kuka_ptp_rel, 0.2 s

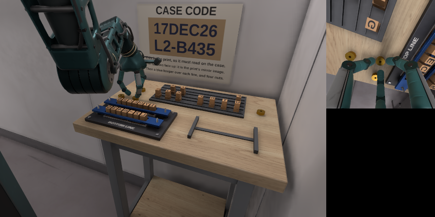R joints -67 14 91 -22 -72 -145, 285 388 36, 0 0 -100, -84 -55 0, 31, tips 0 -24 152, 20 12 152, -20 12 152. Torso joints 770. Base. Camera 114 -286 354, 34 80 -50, 92 -40 -1

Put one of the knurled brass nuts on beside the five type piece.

PTP_REL {A1 -0.02, A2 -0.23, A3 -2.24, A4 -0.34, A5 2.27, A6 1.01}
GRIP(32.4)
